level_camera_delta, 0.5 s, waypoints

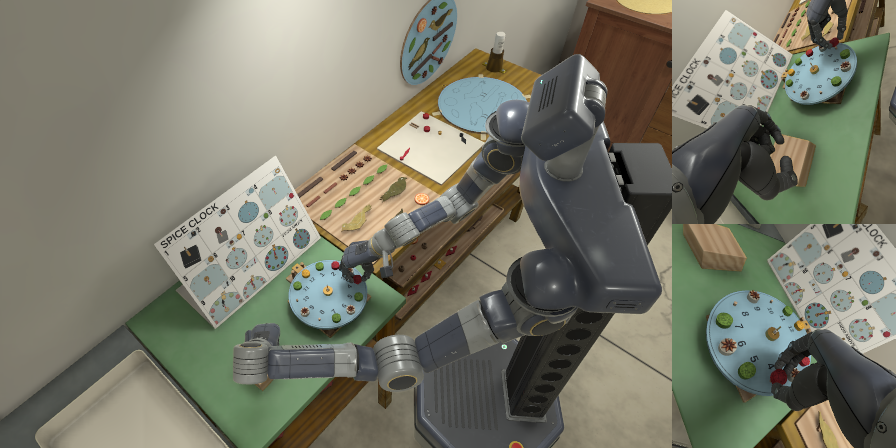R -20 1217 799, 0 100 0, -99 0 15, 17, tips 14 31 124, 24 63 125, 7 63 126, -10 43 56, -22 42 51. L -216 1139 540, 0 100 0, 6 0 -100, 9, tips 17 -30 106, 18 -64 108, 7 -44 74, -10 -40 66, -21 -39 60. Base. Camera 1296, -5 77 63, 100 7 0

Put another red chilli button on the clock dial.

R501511500499500499485t500510497i499496499m500494498r500500500l500500500 L500500500500500500501t500500500i500500500m500500500r500500500l500500500 B500500500
